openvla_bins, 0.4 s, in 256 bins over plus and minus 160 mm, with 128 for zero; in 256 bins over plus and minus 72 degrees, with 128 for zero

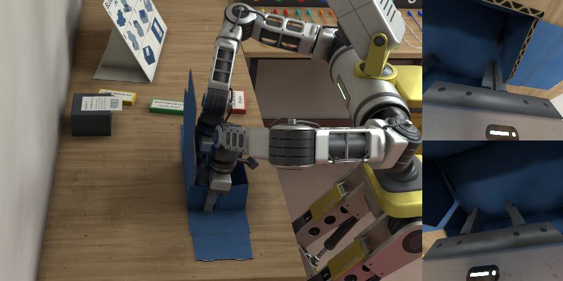R -29 74 1793, -20 82 54, 9 57 -82, 55. L -7 162 1667, -23 81 54, 11 57 -82, 3. Base. Camera 1093, 5 -82 -57

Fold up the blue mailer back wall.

146 80 101 127 129 126 23 128 125 126 128 128 128 0 128 128 128
